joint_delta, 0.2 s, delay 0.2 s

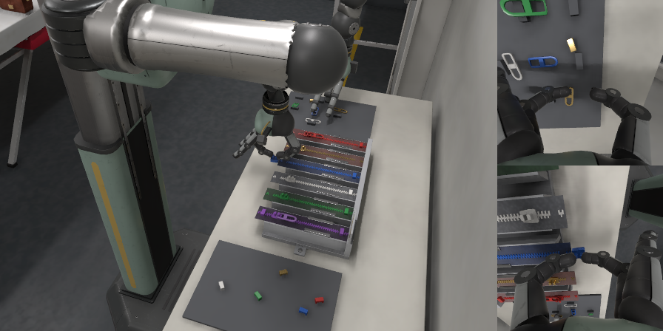R joints 91 1 -112 119 -70 -10 26, 315 26 55, 1 0 -100, -100 0 -1, 6, tips 0 -15 129, 23 91 138, 0 9 131, -23 91 139. L joints 95 69 -122 115 -64 -8 33, 403 371 30, -1 -3 -100, 18 98 -3, 26, tips 0 23 129, 23 -103 129, 0 -21 131, -23 -100 131. Torso joints 804. Base. Camera 511 -760 761, -23 70 -67, 95 31 0

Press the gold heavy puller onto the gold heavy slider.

R501503500493501503490494t500501499i500505496m500496498r500504496 L500500500500500500500501t500500500i500499500m500500500r500497497 B500500500
